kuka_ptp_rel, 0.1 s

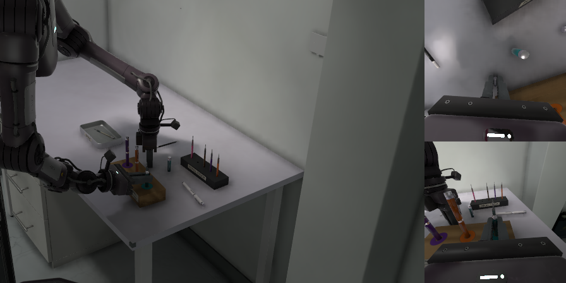R joints -5 8 -69 59 51 16 -151, 374 30 75, 92 33 -21, 34 -94 0, 9. L joints 18 31 -46 71 -55 -46 82, 404 211 15, 0 0 -100, -13 -99 0, 9. Torso joints 900. Base. Camera 204 -1387 998, 22 85 -48, 97 -22 6

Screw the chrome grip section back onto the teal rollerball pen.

R: GRIP(0.1)
L: PTP_REL {A1 -0.10, A2 0.14, A3 0.33, A4 0.66, A5 -0.67, A6 -0.33, A7 0.54}
L: GRIP(0.3)
